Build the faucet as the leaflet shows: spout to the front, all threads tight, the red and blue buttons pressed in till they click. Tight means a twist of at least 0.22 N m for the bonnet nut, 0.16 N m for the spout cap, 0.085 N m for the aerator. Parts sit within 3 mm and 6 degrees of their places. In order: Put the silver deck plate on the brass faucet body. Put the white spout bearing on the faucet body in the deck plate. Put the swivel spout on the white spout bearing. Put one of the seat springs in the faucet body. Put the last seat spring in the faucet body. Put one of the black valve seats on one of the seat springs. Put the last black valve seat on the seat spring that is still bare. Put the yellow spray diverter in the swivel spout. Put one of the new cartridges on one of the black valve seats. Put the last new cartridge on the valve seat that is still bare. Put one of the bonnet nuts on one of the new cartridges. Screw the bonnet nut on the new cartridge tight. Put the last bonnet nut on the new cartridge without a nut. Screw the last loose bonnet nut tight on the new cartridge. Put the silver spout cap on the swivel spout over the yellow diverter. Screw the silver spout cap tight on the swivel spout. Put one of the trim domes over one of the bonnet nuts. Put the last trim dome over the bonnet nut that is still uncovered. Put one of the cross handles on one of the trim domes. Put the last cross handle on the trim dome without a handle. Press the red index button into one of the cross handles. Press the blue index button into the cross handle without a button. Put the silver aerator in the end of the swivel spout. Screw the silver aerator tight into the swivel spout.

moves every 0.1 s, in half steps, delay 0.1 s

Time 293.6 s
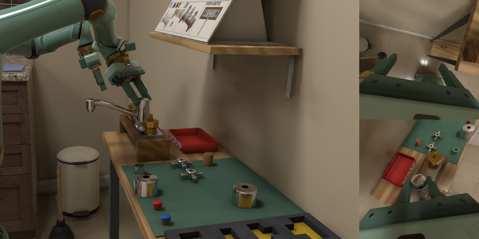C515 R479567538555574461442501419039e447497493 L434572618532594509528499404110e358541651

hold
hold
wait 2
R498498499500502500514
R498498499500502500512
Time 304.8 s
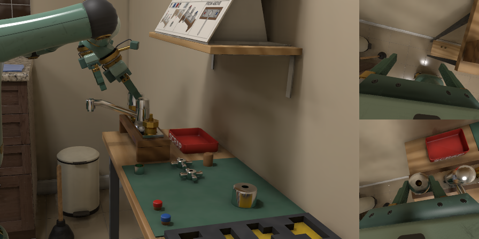C515 R473569563555582517529500404051e455507484 L434572618532594509528499404110e358541651

R498510499
R499510498
R500508500
R500508500
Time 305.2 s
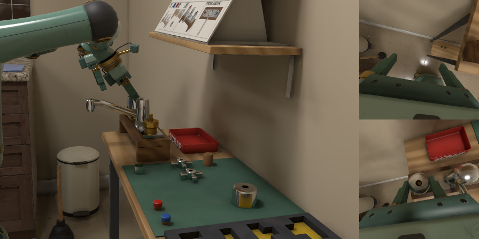C515 R472571563555582517529500404051e455509485 L434572618533594509528499404110e358541651

R499510498
R499510498
R498510501
R498510501
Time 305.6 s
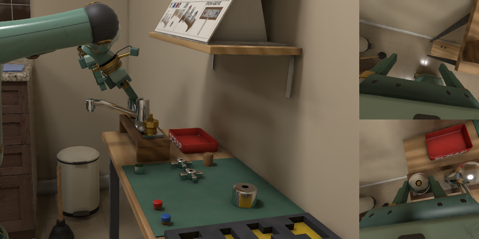C515 R473574563555582517529500404051e456510485 L434572618533594509528499404110e358541651

R499510498
R499508498
R500506500
R498504501
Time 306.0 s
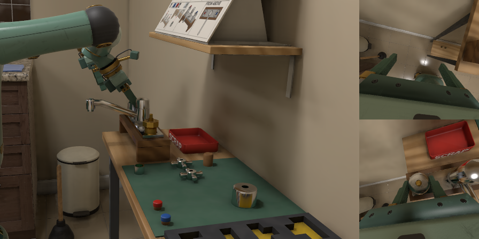C515 R473576563555582517529500404051e456512485 L434572618532594509528499404110e358541651

hold
hold
R500502500500500500514
R500502500500500500512
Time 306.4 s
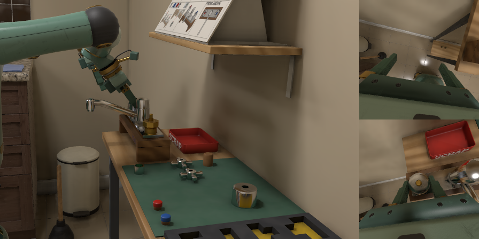C515 R473577563555582517529500404051e456512485 L434572618533594509528499404110e358541651

hold
R498498499
R498490499
R498476499
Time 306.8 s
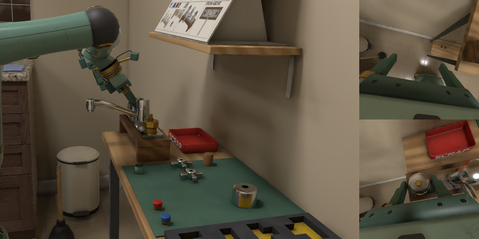C515 R473577563555582517529500404063e456512486 L434572618532594509528499404110e358541651

R498464499
R497456497
R492452481
R486448460
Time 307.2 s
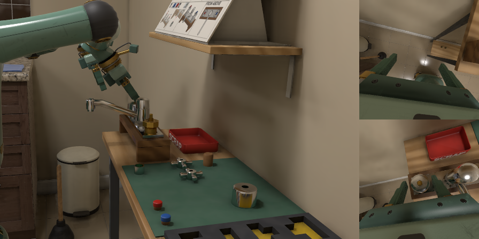C515 R472570562555582517529500404063e455508484 L434572618533594509528499404110e358541651

R483454436
R485468413
R496482399
R507492396
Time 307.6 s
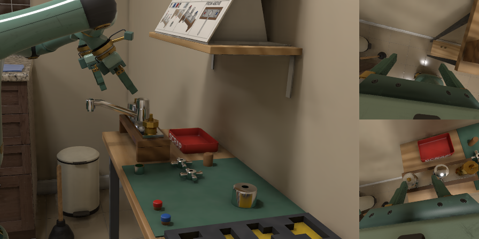C515 R469561549555582517529500404063e456501471 L434572618533594509528499404110e358541652

R516502397
R525508399
R531514399e484508396
R538518401e479516400
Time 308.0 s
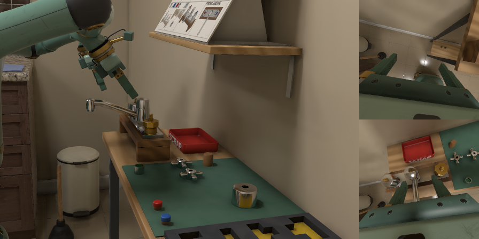C515 R473560527555582517529501404063e456501448 L434572618533594509528499404110e358541652

R543518404
R546520407
R550522413
R554524415
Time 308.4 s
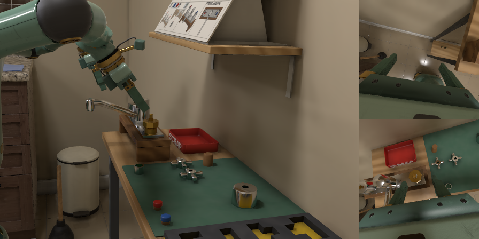C515 R482565506555582517529501404063e451507425 L434572618533594509528499404110e358541651

R557524417498502499503
R559524418e465528444
R562524419e465520452
R563522423
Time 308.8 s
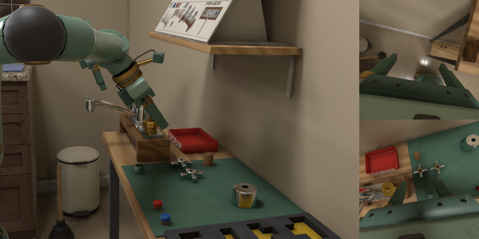C515 R495570487555582516529500404066e443514410 L434572618533594509528499404110e358541651

R566522425
R569524428
R571524429
R572522431
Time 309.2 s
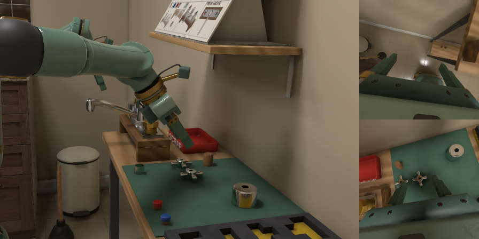C515 R510576470555582516529499404066e438519404 L434572617533594509528499404110e358541651

R572522433
R575522434
R574522441502500499500
R572520446e524508524
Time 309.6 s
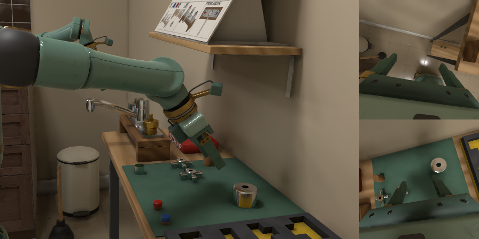C515 R526582455555582516529499404066e439522404 L434572617533594509528499404110e358541651

R558514456e524502526
R540506472e518506520
R521502488
R509502495
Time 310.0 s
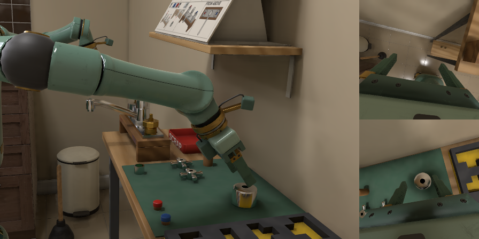C515 R539585445555582516529500404066e444524409 L434572618533594509528499404110e358541651

R504498499
hold
hold
hold
R500500500
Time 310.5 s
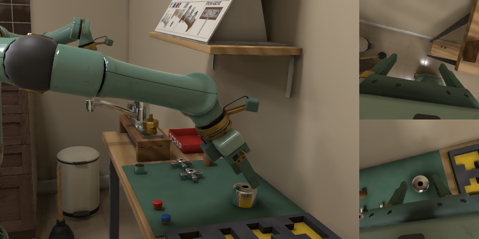C515 R541586444555582516529500404066e445524410 L434572618533594509528499404110e358541651

hold
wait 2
R500506500
R500516500
R500524500
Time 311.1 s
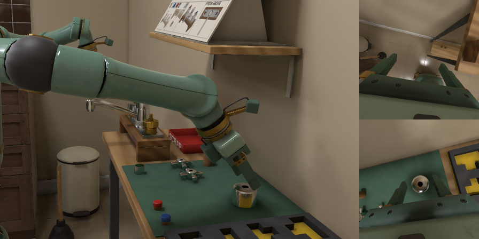C515 R541587444555582516529500404066e445525410 L434572618533594509528499404110e358541651

R498530501
R498526501
R500518500
R500508500
